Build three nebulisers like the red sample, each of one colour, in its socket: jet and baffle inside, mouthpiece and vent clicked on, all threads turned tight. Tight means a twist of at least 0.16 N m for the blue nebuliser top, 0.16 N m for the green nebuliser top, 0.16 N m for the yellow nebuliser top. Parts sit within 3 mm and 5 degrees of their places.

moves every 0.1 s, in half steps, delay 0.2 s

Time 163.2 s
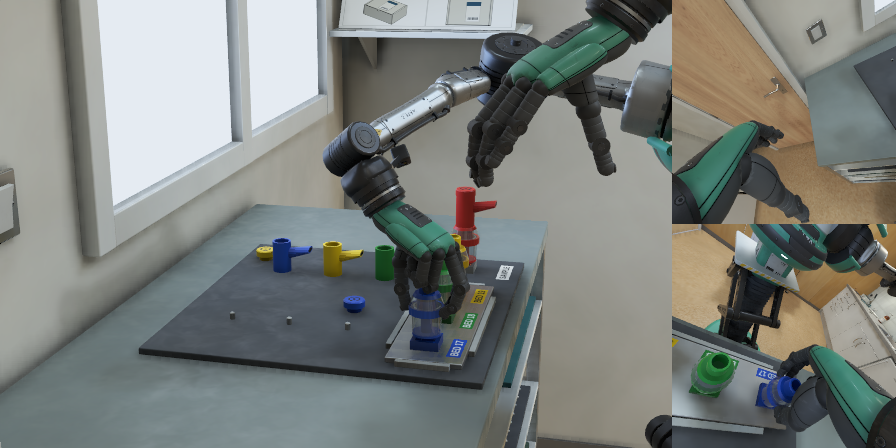C516 R529620568500600500585500448038t507519624i524571625m507573625r490543556l478542551e563555633 L546554482500600500599500511096t515512623i521394624m504394625r487393622l472396602e615557433

Rt502503500i499498500m500498500
Rt499499500i500501500m500501500
Rt500498500i500501500m500501500
Rt501498500i500502500m500501500
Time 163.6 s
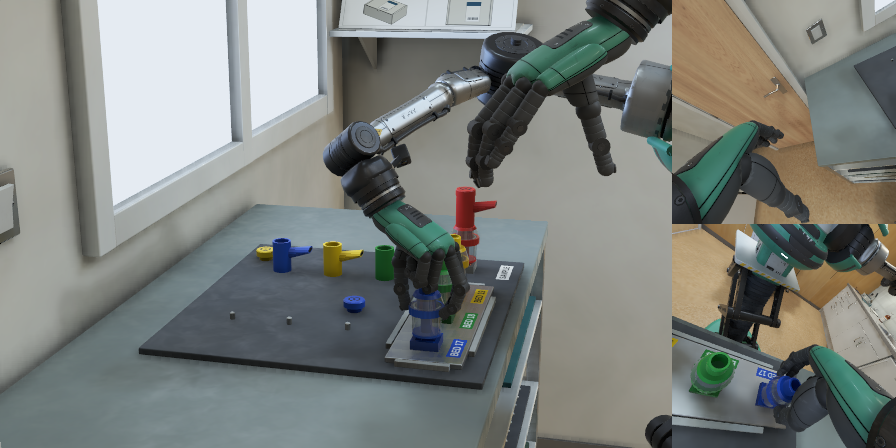C516 R529620568500600500585500448040t506518624i524572625m507575626r490543556l478542551e563555634 L546554482500600500599500511096t515512623i521394624m504394625r487393622l472396602e615557433

Rt501498500i500502500m500502500
R500500500t502494500i500507500m500506500r500499502l500499501
Rt505494501i500507500m500508500r500497503l500500503
Rt506496501i499506500m500505500r500498506l500499504
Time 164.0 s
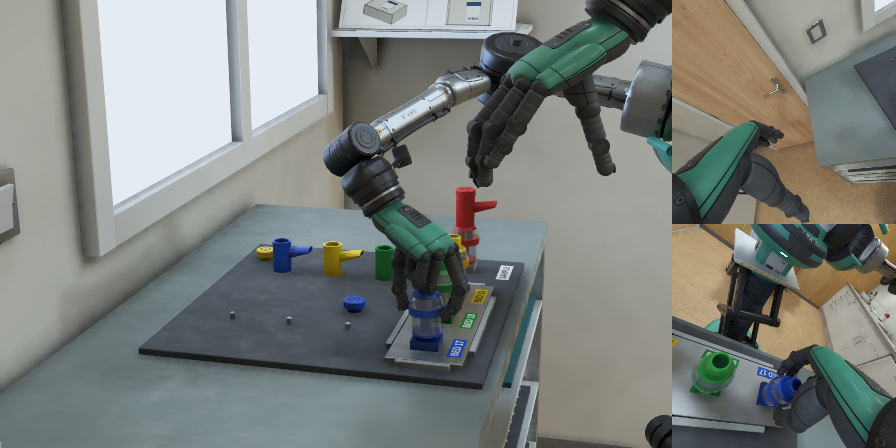C516 R529620568500600500585500447047t507515624i525576625m507578626r490543556l478542551e563555634 L546554482500600500599500511096t515512623i521394624m504394625r487393622l472396602e615557433

Rt505499501m500501500r500499504
Rt503500500l501498504
Rt502500500r500500502
Rl501499503
